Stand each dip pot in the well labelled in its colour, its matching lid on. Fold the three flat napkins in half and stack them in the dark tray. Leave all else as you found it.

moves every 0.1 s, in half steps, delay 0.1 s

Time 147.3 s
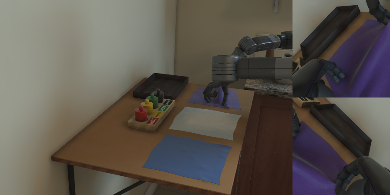C521 R602649679499600501402499521000t515542622i524556624m506556624r490543556l478542551e695600713 L587656634500600500582500443057t515489624i524417625m506417625r490460566l479461559e574591548

Lt501491500i500503500m500503500r500500499l500500499
Lt501486499i499506500m500506499r500500497l500500497
Lt501485498i499507500m500508499
Lt501485497i499509499m500509498r500500497l501499497
Lt500492499i500506500m500506500r500500497l501499498
Lt499511502i501500500m500498501r500500502l500501503
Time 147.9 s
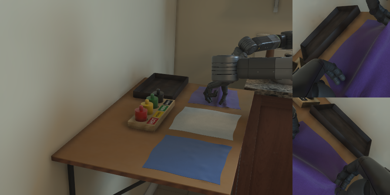C521 R602649679499600501402499521000t515542622i524556624m506556624r490543556l478542551e695600713 L587656634500600500582500443029t516470622i523426625m506427624r490460563l479460556e574591548

Li501497501r500500502l500501504
Li501496501r499500503
Lr500500502
Lt500503500
Lt500501500r500500501
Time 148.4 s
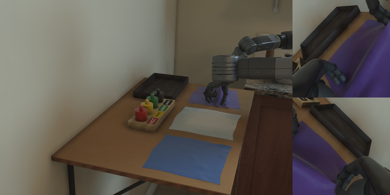C521 R602649679499600501402499521000t515542622i524556624m506556624r490543556l478542551e695600713 L587656634500600500582500442044t515483624i524425626m506424625r490460566l479461559e574591548

R502492496 L502496498t500501500i500497500
R502484494 L504494498
R502474492 L506494500i500496500m500499500
R501470490 Li500499500
R503470488 L504496498i500501500
R503470488
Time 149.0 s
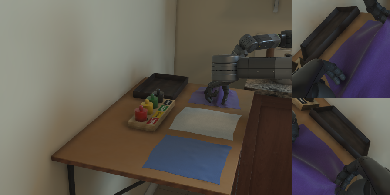C521 R602645678499600501402499521000t515542622i524556624m506556624r490543556l478542551e694599713 L588656634500600500582500442046t515483624i524421626m506423625r490460566l479461560e574591549

R501470488
R501470488
R501472488
R503474488
R501478490
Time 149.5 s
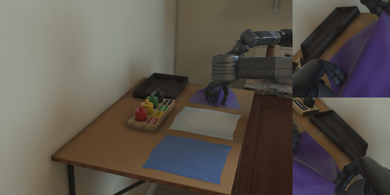C521 R602638675499600501402499521000t515542622i524556624m506556624r490543556l478542551e693597713 L588656634500600500582500442046t515483624i524422626m506423625r490460566l479461560e574591549

hold
R502494496
hold
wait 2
L502498500t500498500i500502500m500502500
Lt501496500i500503500
